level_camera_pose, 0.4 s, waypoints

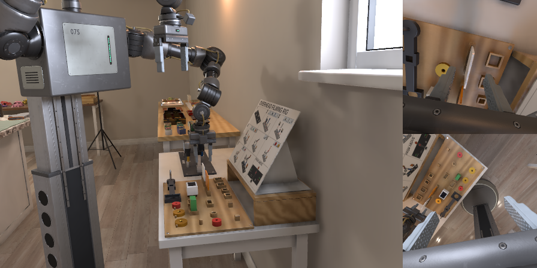R -86 4 1047, 0 100 0, -54 0 -84, 110. L -9 400 1410, 0 100 1, 99 0 12, 48. Base. Camera 512, -1 20 98, 100 4 0
R478501512500600500446500416110 L498600602500600501599500512048 B500500500

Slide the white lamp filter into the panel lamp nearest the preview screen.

L497607602500600501599500512048
